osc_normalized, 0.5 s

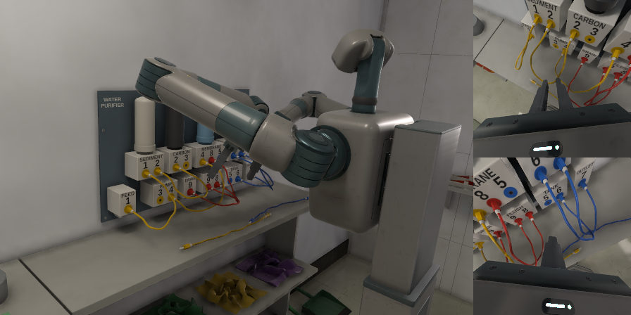R 516 -123 168, 47 -6 -88, -56 -79 -24, 0. L 491 116 230, 41 28 -87, 58 -82 1, 21. Camera -341 969 590, 63 -74 -25, -75 -66 6

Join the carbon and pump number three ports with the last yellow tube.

[-0.283, -0.120, -0.268, -0.140, 0.076, -0.538, 1.00, -0.286, 0.256, -0.186, 0.003, -0.006, 0.538, 0.69]
